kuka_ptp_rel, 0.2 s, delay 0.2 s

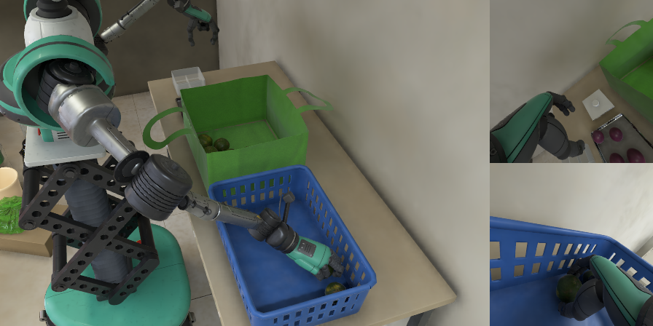R joints 66 62 -109 77 2 -37 136, 541 -473 30, 33 4 -94, 69 -70 21, 51, tips 15 13 125, 24 78 126, 6 80 126, -10 40 66, -21 39 60. L joints 5 40 20 120 44 -89 5, 446 388 268, -1 0 -100, -100 1 1, 57, tips 15 -11 124, 24 -82 126, 6 -83 125, -10 -41 66, -21 -40 59. Torso joints 287. Base. Camera 146 -1065 990, 22 72 -66, 95 -30 0

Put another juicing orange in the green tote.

R: PTP_REL {A1 1.72, A2 2.07, A3 -0.15, A4 3.33, A5 1.62, A6 -0.60, A7 -3.20}
R: GRIP(33.6)
R: SET_thumb({thumb_x 0.0, thumb_y 4.2, thumb_z -0.2})
R: SET_index({index_x 0.0, index_y -1.4, index_z -0.2})
R: SET_middle({middle_x 0.0, middle_y -1.0, middle_z -0.3})
R: SET_ring({ring_x 0.0, ring_y -0.1, ring_z -1.0})
R: SET_little({little_x 1.0, little_y 0.0, little_z -0.1})
L: PTP_REL {A1 -0.09, A2 -0.02, A3 0.12, A4 0.04, A5 0.04, A6 0.01, A7 -0.05}
L: GRIP(56.9)
